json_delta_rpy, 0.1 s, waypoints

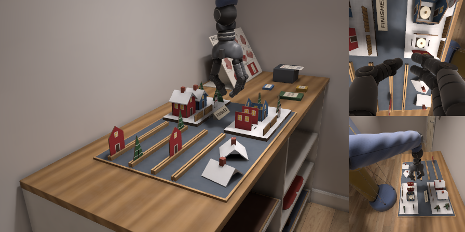R 707 -236 159, -7 0 -100, -100 -6 7, 16, tips 0 -20 177, 15 19 178, -15 19 178. Base. Camera 196 792 513, 55 -75 -37, -81 -58 -4

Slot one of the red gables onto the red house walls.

{"arm": {"position": {"x": 14.8, "y": 101.0, "z": 4.7}, "rotation": {"roll": -0.2, "pitch": 0.2, "yaw": -0.5}, "thumb": {"thumb_x": 0.0, "thumb_y": 0.1, "thumb_z": 0.3}, "index": {"index_x": 0.0, "index_y": 0.2, "index_z": 0.0}, "middle": {"middle_x": 0.0, "middle_y": 0.9, "middle_z": 0.0}}, "base": {"forward": 0.0, "left": 0.1, "turn_left": 0.0}}
